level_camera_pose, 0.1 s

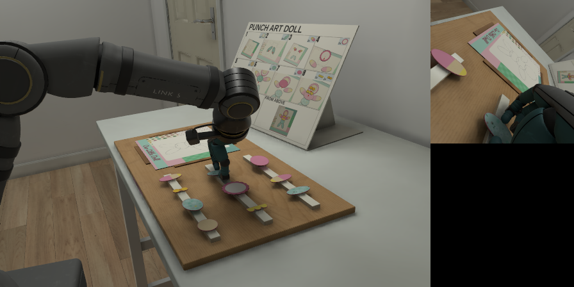R -13 331 680, 0 100 0, -24 0 97, 11, tips 14 22 90, 15 55 91, 5 37 62. Camera 1129, -3 36 93, 100 7 0
R497583420500600500476500597011t500500500i500500500m500500500

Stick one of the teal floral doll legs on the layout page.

R497583420500600500476500597009t500501500i500498500
